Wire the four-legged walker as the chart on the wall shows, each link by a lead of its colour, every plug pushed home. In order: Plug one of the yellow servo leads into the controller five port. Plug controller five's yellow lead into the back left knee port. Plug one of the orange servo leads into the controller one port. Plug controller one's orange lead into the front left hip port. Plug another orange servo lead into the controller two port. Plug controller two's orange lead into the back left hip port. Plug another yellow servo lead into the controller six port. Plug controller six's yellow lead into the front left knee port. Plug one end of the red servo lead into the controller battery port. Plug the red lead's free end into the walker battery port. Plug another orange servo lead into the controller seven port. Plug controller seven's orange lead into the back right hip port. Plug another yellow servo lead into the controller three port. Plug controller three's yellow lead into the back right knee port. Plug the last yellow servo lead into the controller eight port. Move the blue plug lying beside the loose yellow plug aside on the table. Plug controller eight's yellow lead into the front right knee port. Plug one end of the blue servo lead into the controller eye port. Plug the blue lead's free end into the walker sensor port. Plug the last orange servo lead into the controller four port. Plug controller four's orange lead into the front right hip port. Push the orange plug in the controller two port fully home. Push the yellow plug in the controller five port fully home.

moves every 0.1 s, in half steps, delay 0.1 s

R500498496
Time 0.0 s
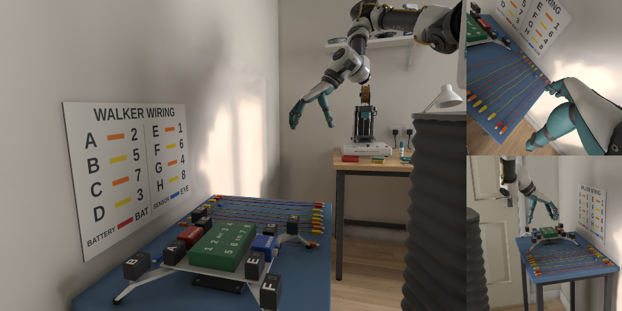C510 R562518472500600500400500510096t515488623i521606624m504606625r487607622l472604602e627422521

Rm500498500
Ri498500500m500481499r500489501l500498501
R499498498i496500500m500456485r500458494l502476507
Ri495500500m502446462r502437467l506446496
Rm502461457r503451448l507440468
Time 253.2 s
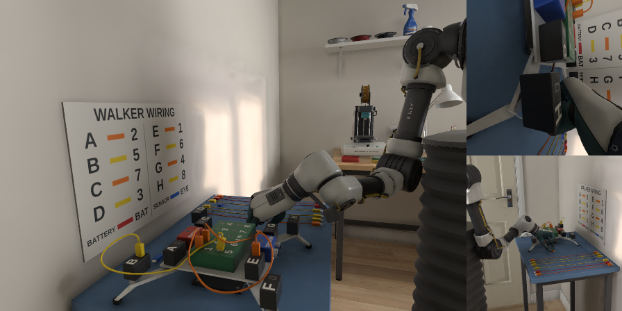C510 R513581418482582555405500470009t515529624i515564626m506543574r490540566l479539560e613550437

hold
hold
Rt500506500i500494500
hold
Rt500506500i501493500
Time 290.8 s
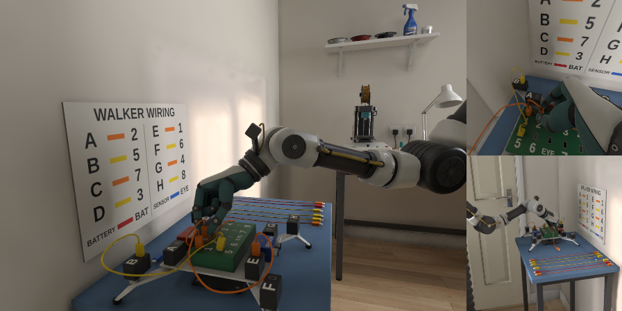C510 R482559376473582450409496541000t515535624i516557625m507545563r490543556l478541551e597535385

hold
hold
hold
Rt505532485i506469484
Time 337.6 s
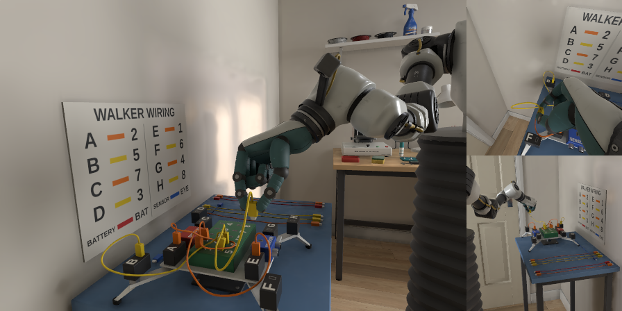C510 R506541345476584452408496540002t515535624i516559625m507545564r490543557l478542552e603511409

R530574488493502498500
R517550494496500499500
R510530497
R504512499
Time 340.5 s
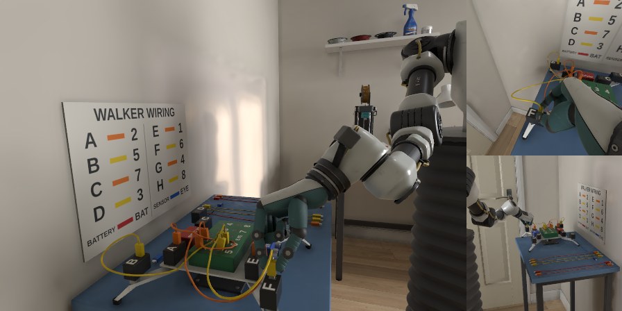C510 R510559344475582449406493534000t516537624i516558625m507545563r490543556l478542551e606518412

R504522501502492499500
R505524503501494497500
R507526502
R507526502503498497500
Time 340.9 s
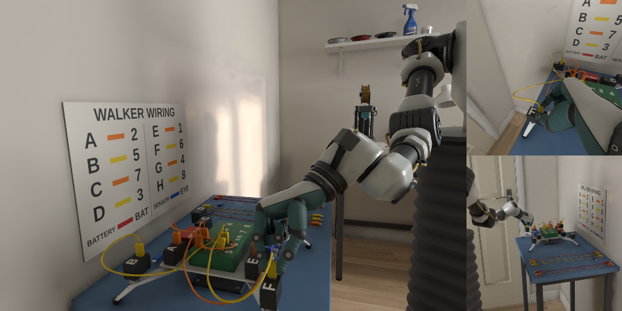C510 R510560344477582447405493530000t517537624i516558625m507545563r490543556l478542551e606519413

hold
hold
hold
R504508501i506468483
R503500501t501523490i504476489m500500502r500499502l500499501
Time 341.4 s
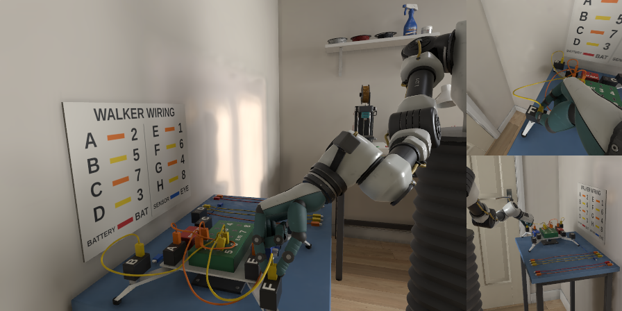C510 R510561344477582448405493530000t517537624i516558625m507545563r490543556l478542551e606519413

R502500499t499507498i501492497m500499505r500499504l501498506
R504498501t498497501i499502500m499499510r500498508
R504488505t498496501i499503500
R504476511t498496500i499503500r499500505l500500502
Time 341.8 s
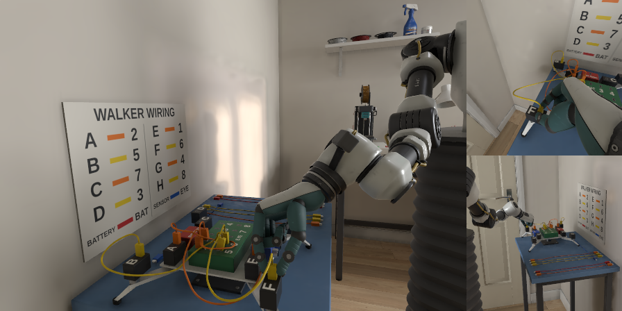C510 R510560344478583448405494530001t517535624i516559625m507544569r490541561l479540556e606519413

R500454525505496503500t499498500m500500502r500500504l500500502
R498442540511492507500i499500500r500500504
R493438557516488510500t500501500r500500502
R493442568518486509500i500499500r500500499l500500501
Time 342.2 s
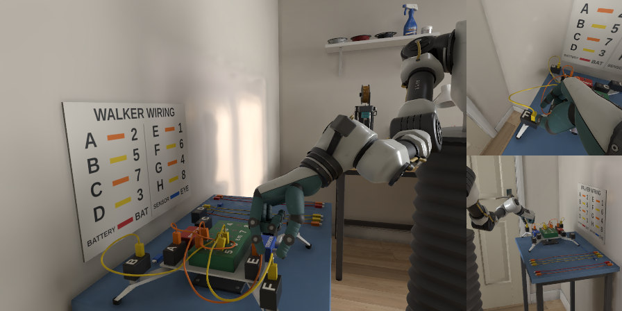C510 R510554349478584450404491527006t515532624i515562625m506543574r490540567l478540558e608522415

R489446577518484511500
R489454582521484512500
R487458588524482515500
R487460590526480515500
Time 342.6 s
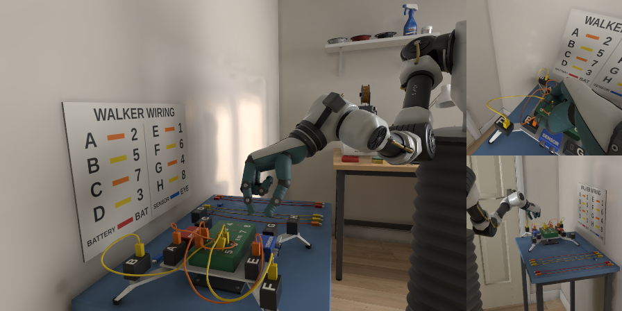C510 R507544365477588459403481515005t515533624i515561625m506543574r490540566l478540559e608528421

R486466593526478517500
R486472593526478517500
R488478592526478517500
R487482590526478515500
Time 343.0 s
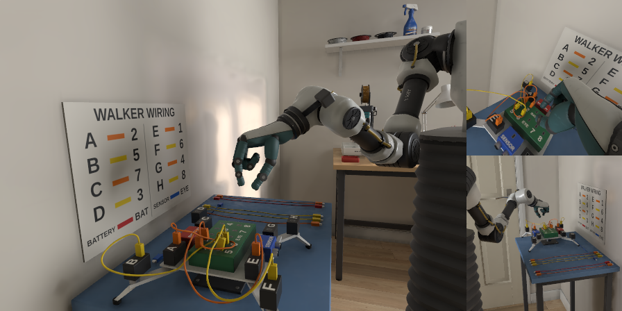C510 R503537386471592473405468494005t515533624i515561625m506543574r490540566l478540559e605535436

R489488588526476515500
R488492586526476515500
R491496587526476515500
R490500585528478514500
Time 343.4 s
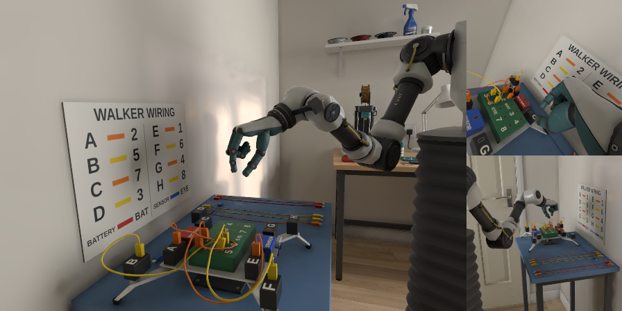C510 R500536405464592485412461472005t515533624i515561625m506543574r490540566l478540559e601538453

R490504585527478512500
R489508583527478512500
R490510585527478512500
R492514585527478512500
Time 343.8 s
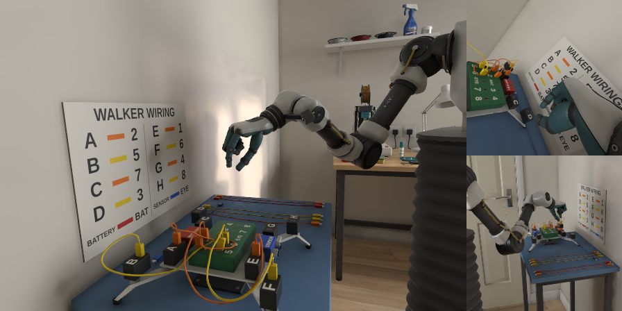C510 R498537420459591495420461454005t515533624i515561625m506543574r490540566l478540559e599538468

R492516585529478512500
R491520583529478512500
R491524583529478512500
R492526585528480510500
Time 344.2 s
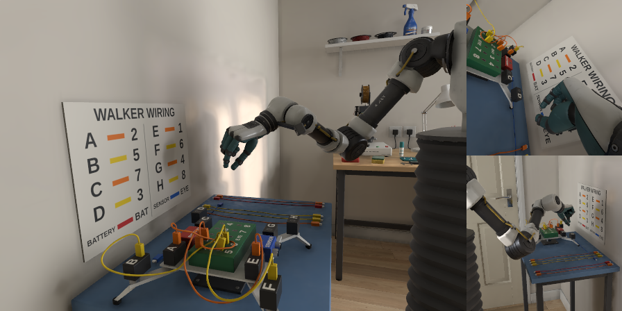C510 R495541438451587506432466435005t515533624i515561625m506543574r490540566l478540559e599534489

R491530587528480510500
R491532589531480511500
R490538592531480511500
R490540592529480512500
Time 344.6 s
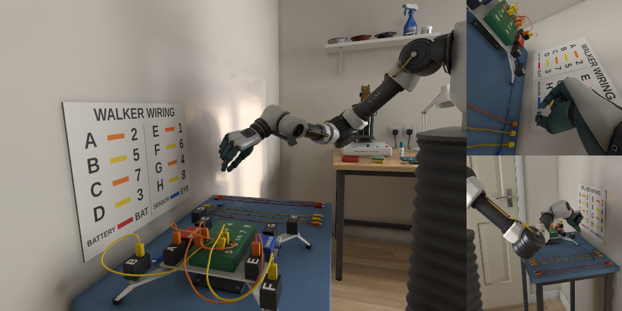C510 R492547456443581516445477420005t515533624i515561625m506543574r490540566l478540559e600525509

R491546594529482512500
R491548594527482510500
R491550589524484509500
R493548580520486508500
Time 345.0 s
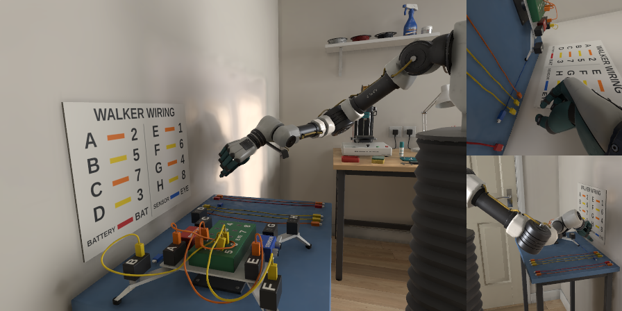C510 R490556476435572523458490410005t515533624i515561625m506543574r490540566l478540559e602516521

R495546567517488507500
R497540554513492506500
R499534536
R501526521
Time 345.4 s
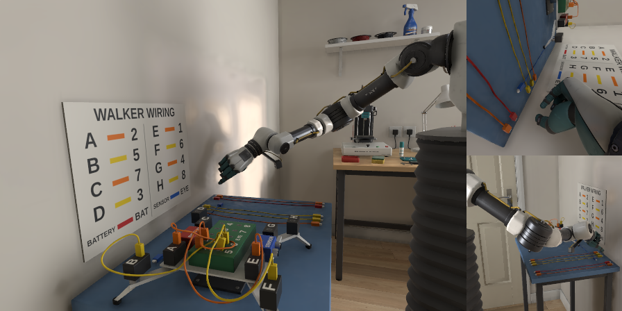C510 R488566491429566525466499406005t515533624i515561625m506543574r490540566l478540559e603513524

R501514508
hold
hold
hold
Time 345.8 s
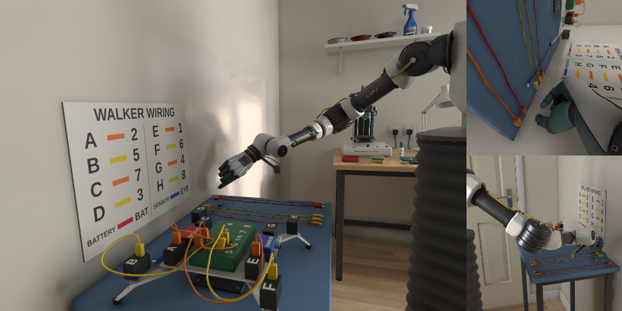C510 R487570494429565525466500406005t515533624i515561625m506543574r490540566l478540559e604515522

hold
hold
R504496494
hold
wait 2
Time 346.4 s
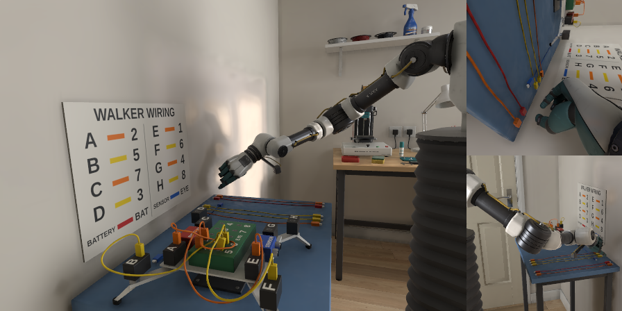C510 R487570493429566526466500406005t515533624i515561625m506543574r490540566l478540559e604515522

R500522500501498496500
R497550499500498494500
R491556499
R485540501499500496500
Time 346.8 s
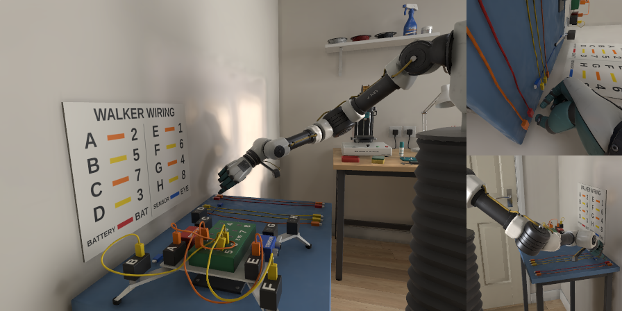C510 R487577493431568525467500406005t515533624i515561625m506543574r490540566l478540559e603518519

R482520504
R487508504
R494500502
hold
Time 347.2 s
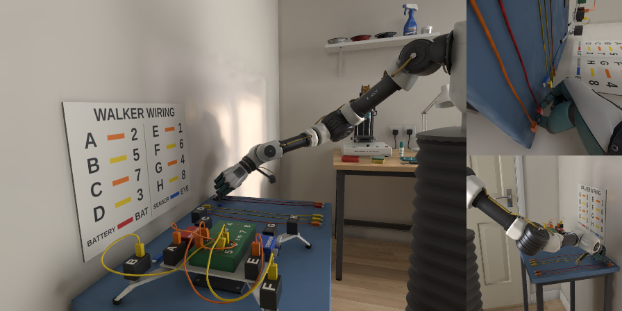C510 R483581494431568524467500406004t515533624i515561625m506543574r490540566l478540559e599521512

hold
Rt500505500i500496500
hold
Rt500505500i500495500
Rt501505498i501494498r500500499
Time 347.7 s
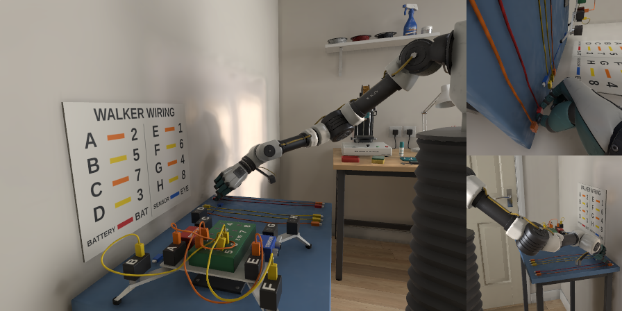C510 R483581494431568524467500406002t515535625i515560626m506543574r490540566l478540559e599521512

Rt502511496i502489496m500500497r500500497l501500498
Rt502516494i503484493
Rt502515495m500500497r500500497l501500497
Rt502515495i503484494m500500497r500500497
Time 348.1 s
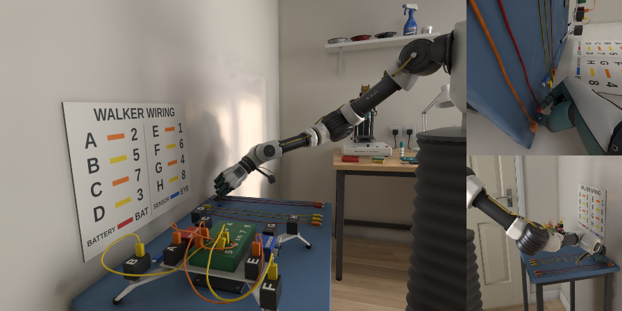C510 R483581494431568524467500406000t515536624i516559625m506544572r490540564l479540558e599521512

Rm500500497r500500497l501500498
Rm500500497r500500497l500500498
hold
R504498499m500500497r500501497l500500498
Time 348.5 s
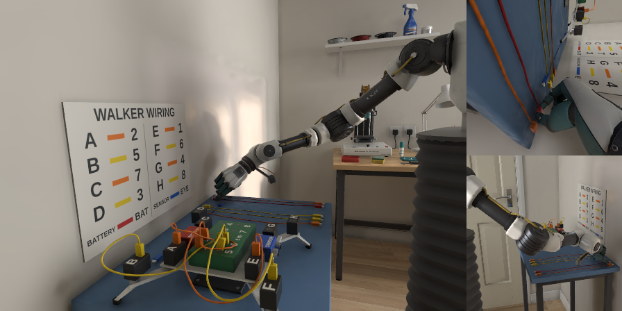C510 R483581494431568524467500406000t515536624i516559625m506544568r490540560l479540555e599521512

R504486499
R503472495m500500497r500501498l500501498
R499452490496504499500t502513496i502486496m500500497r499501498l500501498
R496440482491508497500t501508497i501491497
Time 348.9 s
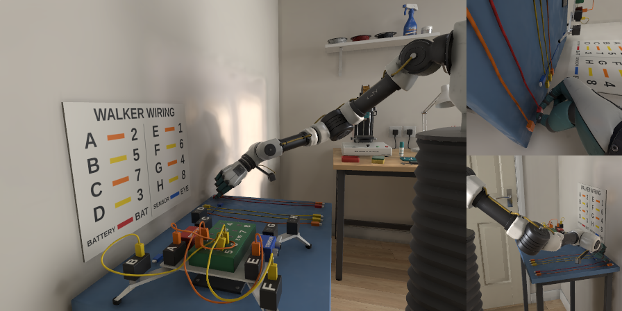C510 R483579494432569524467500406000t515536624i516559625m506544565r490541557l479540552e599521513

R493434471488512496500t501507498i501493498m500501499r500502499l500501499
R489432461487514494500l500501500
R486430450483516493500r500501501
R482426439479518492500i500493498m500500501
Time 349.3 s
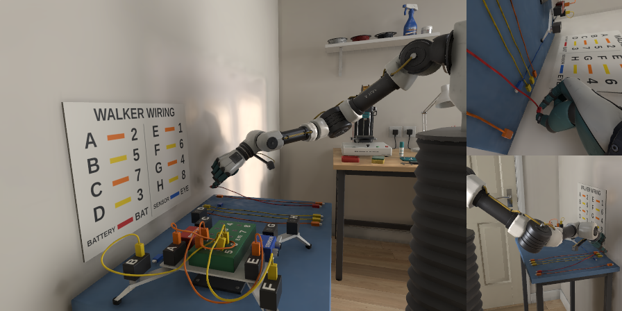C510 R480565487437574524457492410002t515535624i517559626m506545563r490543556l478542551e597518514

R483428428475520489500
R480426420473522488500
R482432418471522488500
R484438419471524488500
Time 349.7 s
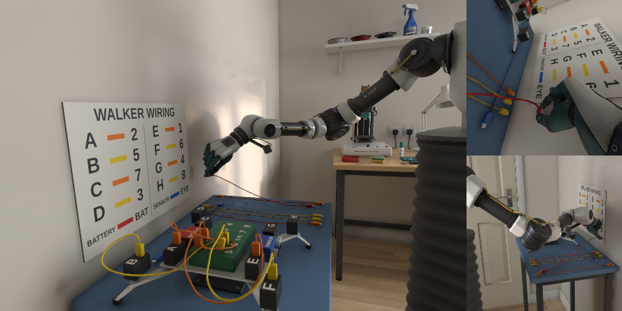C510 R477553474445582519445482418001t515535624i516559626m506545564r490543557l478542552e593520508

R487444420473524488500
R489448422473524490500
R493452422472524490500
R498456423472524490500
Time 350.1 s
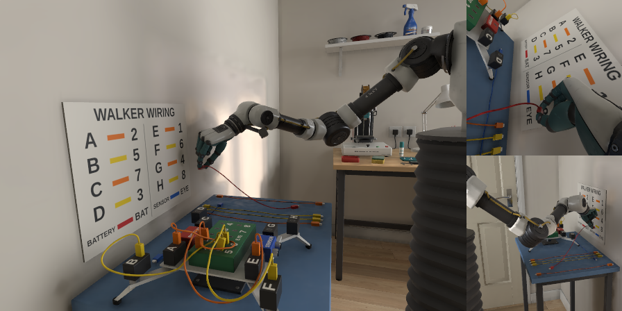C510 R474542455456589509429471436001t515535624i516559626m506545564r490543557l478542552e586523490

R502460422471524488500
R504464423473524488500
R507466426473524490500
R511466425473526490500
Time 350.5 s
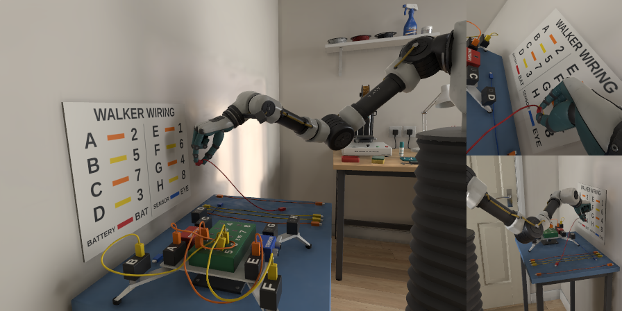C510 R474536441463593499418467452001t515535624i516559626m506545564r490543557l478542552e584524479

R513470424473526490500
R515474424473526490500
R518478425473526490500
R519478424473526490500
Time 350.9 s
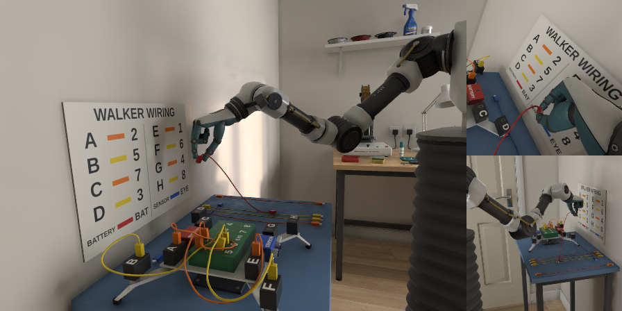C510 R477531426469594488409467475001t515535624i516559626m506545564r490543557l478542552e583525465

R519480424475526489500
R521482422475526489500
R521484422475526487500
R521486417475526487500
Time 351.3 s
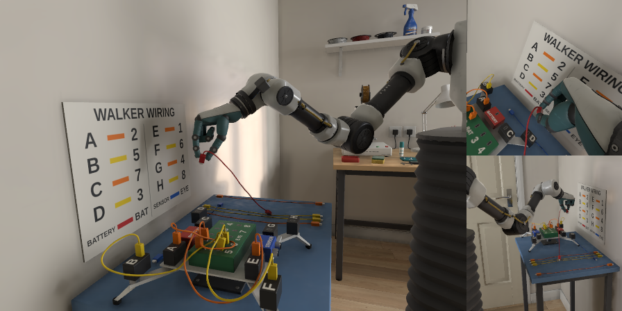C510 R481527408473593474404473501001t515535624i516559626m506545564r490543557l478542552e585523447

R521494415475526487500
R520506413475526487500
R516526419475526489500
R512546427475526489500
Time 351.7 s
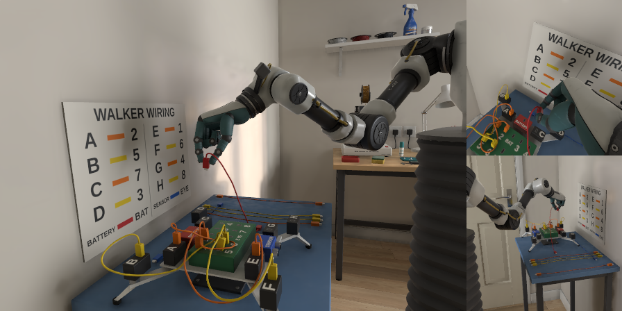C510 R484528392476590464404482520001t515535624i516559626m506545564r490543557l478542552e587520436

R509574442475526487500
R505590463475524489500
R503594484480520490500
R503580497484516495500i502491497
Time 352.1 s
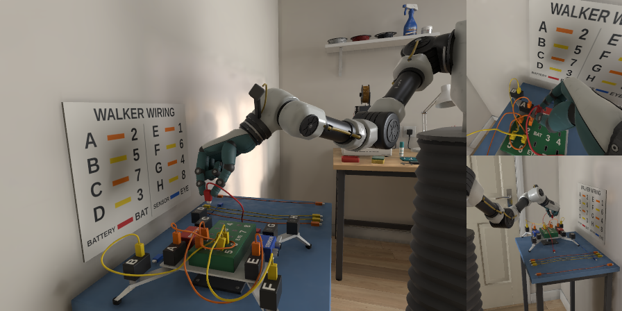C510 R485544381476585453408495538001t515535624i516559626m506545564r490543557l478542552e591519429

R505556503491510497500t501507498
R506534504i501492497
hold
hold
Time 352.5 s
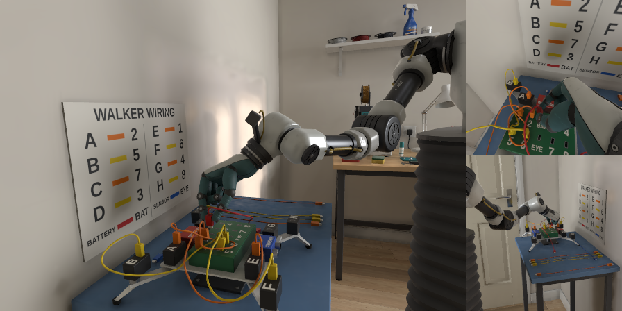C510 R485555382475583450410499544002t515535624i516559625m506545564r490543557l478542552e592521430

R503496501
hold
hold
R504496499
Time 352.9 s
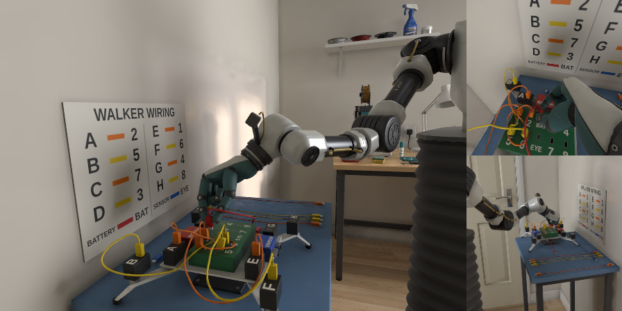C510 R485555382475583450410499544002t515535624i516559625m506545564r490543557l478542552e592521430

hold
hold
hold
hold
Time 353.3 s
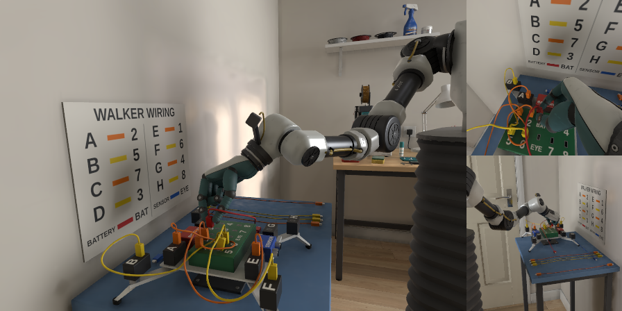C510 R485555382475583450410499544002t515535624i516559625m506545564r490543557l478542552e592521430

hold
hold
hold
hold
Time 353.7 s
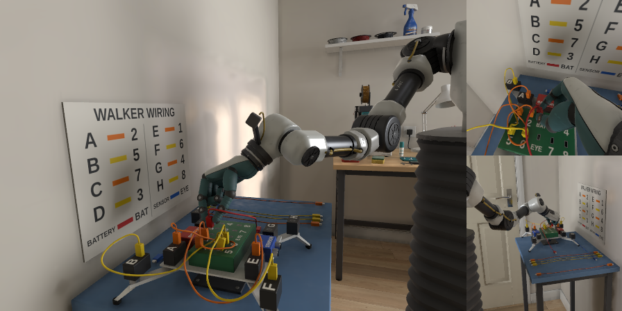C510 R485555382475583450410499544002t515535624i516559625m506545564r490543557l478542552e592521430

hold
hold
hold
hold
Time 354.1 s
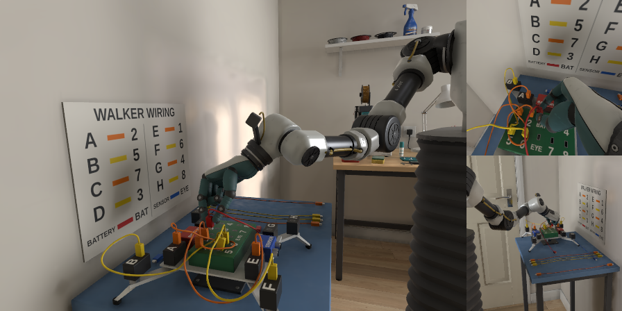C510 R485555382475583450410499544002t515535624i516559625m506545564r490543557l478542552e592521430

hold
R503504503501496502500
R502514508499492503500
R502516508
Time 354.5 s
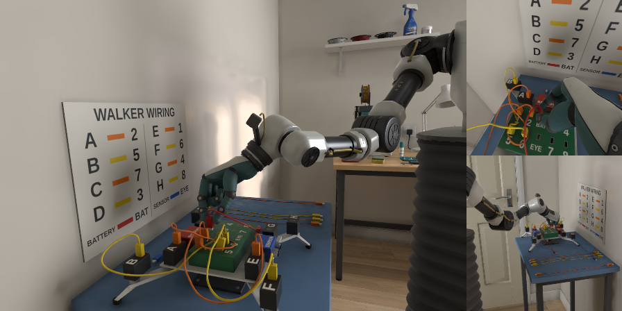C510 R485557382476583449409499541002t515535624i516559625m506545564r490543557l478542552e592522431

R504510505
R505504503
R506502506
Rt500508498i501492498
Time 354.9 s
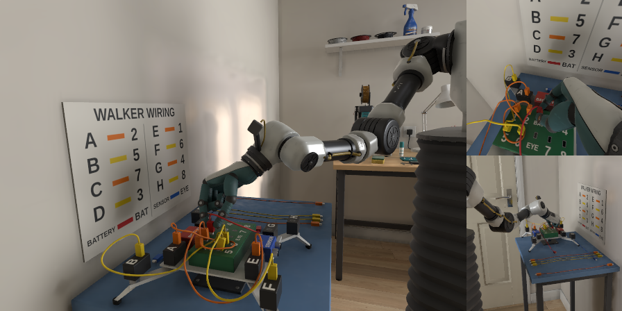C510 R485558383476582449409499540002t515535624i516559625m506545564r490543557l478542552e593523432

Rt501510497i502490497m500500499r500500499
Rt501512496i502489496
Rt501513496i502487496
Rt501515495i502486495
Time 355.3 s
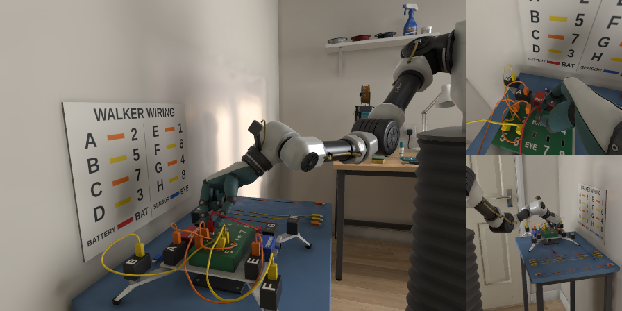C510 R485558384476582449409499540001t515535624i516558625m506545563r490543557l478542552e593524432

Rt502524491i504477490
Rt504533484i506468483
R503502501502498499500t504533483i507467482
R503506501502494499500t504533483
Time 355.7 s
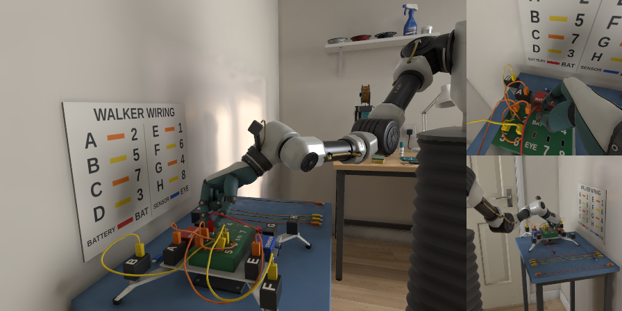C510 R485559384476582449408499540000t515537624i516558625m506545563r490543557l478542552e593524432

R503508501501492502500
R504514501500492500500t504532484l500500499
R504518501502492499500
R506520500502492499500
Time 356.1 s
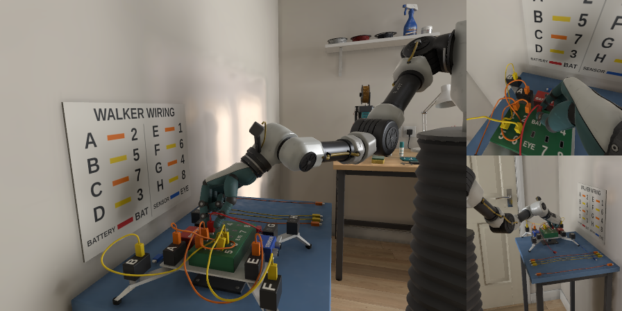C510 R485559384478582448407498536000t516537624i516558625m506545563r490543556l478542551e593524433

R506522498501494497500
R506524498
R508524498
hold
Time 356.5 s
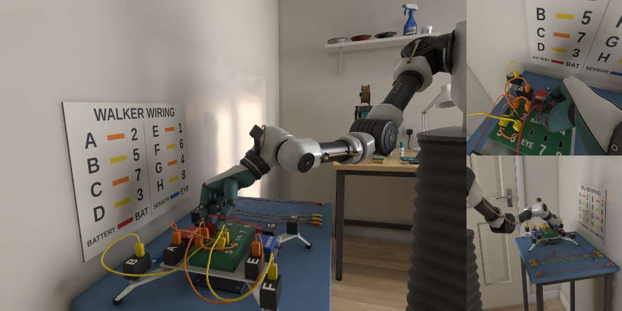C510 R485561384480582447405498533000t517537624i516558625m506545563r490543556l478542551e592524434

R506518498t501532484m500500499
hold
hold
R504508499t500525490i505474488
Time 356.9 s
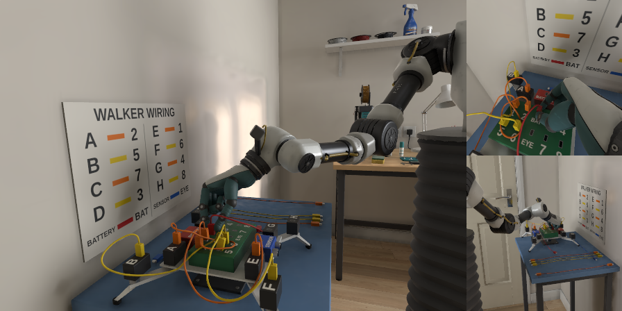C510 R485561384479582447406497533000t517537624i516558625m507545563r490543556l478542551e592524434

R504500499t500509497i502491497
R504498499t500499500i500501500
R504498499t500497500i499503500
R504488501t500496500i499505500
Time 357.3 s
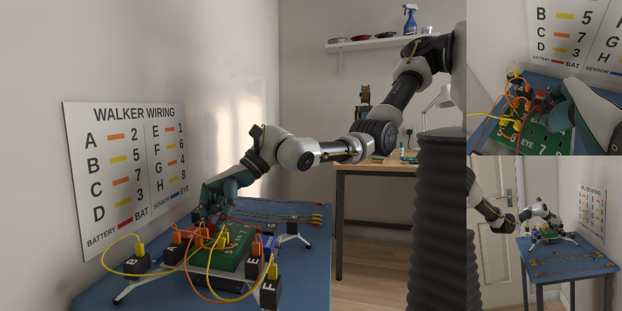C510 R485561384480583447405498533002t517535624i516560626m507545562r490543556l478542551e592524434

R506472506503500501500t499495500i499505500m500498503r500499502l501499504
R512452523508500499500t499496500i500503500m500499507r500498506l500499503
R520444542518498498500t499498500i499500500m500499505r500500505l501498506
R529444558526498496500i500499500m500500503r500499503l500500503
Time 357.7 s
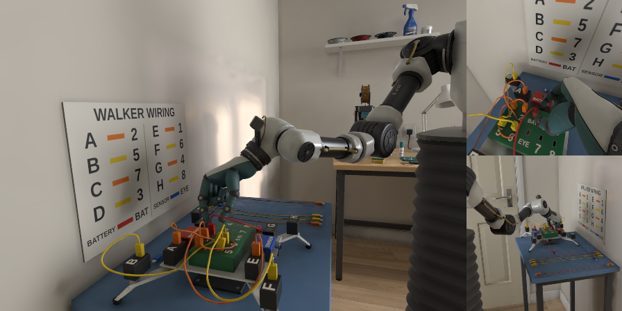C510 R487555387481585450405498533009t516530624i515565626m507543567r490541560l478541554e593526435

R539452563534498495500t499500500m500500502r500500502l500500503
R548450545535496493500r500500502l500500502
R554442518535494491500m500500502r500500502
R556430490534494489500m500500502r500500502
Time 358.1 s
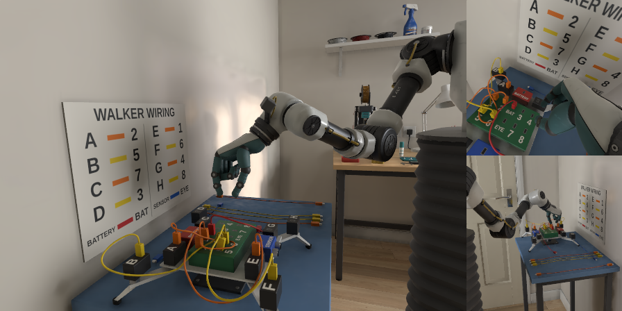C510 R495546398485594470405494530009t515530624i515564626m507543570r490541563l478540558e595529438

R553426474534494489500m500500502l501500501
R544432473525496492500m500500502r500500502
R534448482515496495500m500500502r500499501l500499501
R521470493m499500502l500499501
